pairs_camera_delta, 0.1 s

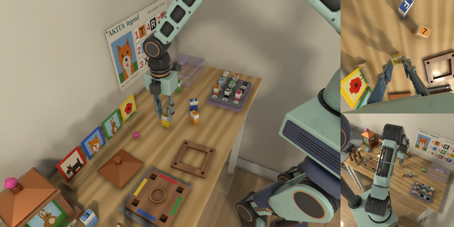R -20 4 847, 6 73 68, 88 28 -38, 31. Base. Camera 642, -6 -73 -68

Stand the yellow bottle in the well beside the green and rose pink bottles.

position x=+7 y=-31 z=-23 rotation rx=-0.3 ry=-3.3 rz=-3.0 grip=-4 | base forward=+0 left=+0 turn_left=+0.0
